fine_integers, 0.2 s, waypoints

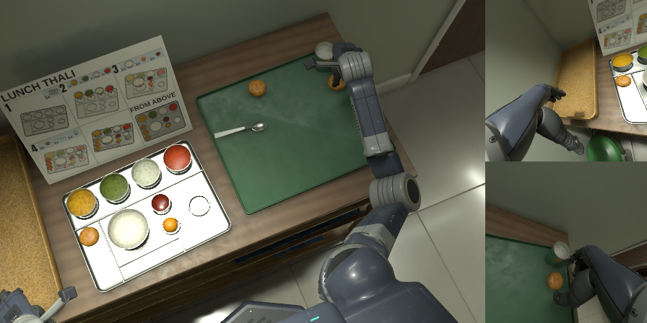R 513 -634 110, 0 0 -100, 72 -70 -1, 40, tips 15 9 124, 15 85 125, 6 43 74, -10 40 66, -21 39 60. L 469 308 200, 0 0 -100, -97 -24 0, 96, tips 15 12 123, 21 -106 124, 4 -106 125, -13 -107 122, -28 -104 102. Base. Camera 121 19 1369, 26 -22 -94, -64 -77 0
51343,-63436,11029,-28895,-12187,24,4039,1468,857,12415,1482,8457,12533,625,4335,7387,-997,4004,6602,-2118,3934,5981,46946,30798,19983,-24695,19388,3,9600,1507,1199,12309,2109,-10566,12423,400,-10620,12530,-1254,-10690,12154,-2814,-10437,10222,0,0,0

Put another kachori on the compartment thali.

51243,-65627,8657,-29009,-12110,17,3991,1465,866,12416,1484,8475,12533,628,4335,7358,-1013,3999,6522,-2072,3904,5954,46940,30879,19964,-24729,19480,13,9600,1507,1199,12309,2109,-10566,12423,400,-10620,12530,-1254,-10690,12154,-2814,-10437,10222,58,32,-3
